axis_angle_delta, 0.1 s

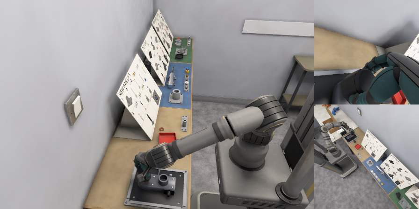R 482 162 97, 1 0 -100, 66 -75 1, 47, tips 13 6 104, 21 65 105, 5 66 105. Base. Camera 371 668 807, 9 -79 -61, -99 -12 1

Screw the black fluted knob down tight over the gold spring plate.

position: -0.2 -0.3 0.1; rotation: -0.02 0.01 -1.00 34.0; gripper: 3.2; thumb: -0.1 2.1 -0.3; index: -0.1 -1.0 -0.2; middle: 0.0 -1.0 -0.3
base: 0.0 0.0 0.0
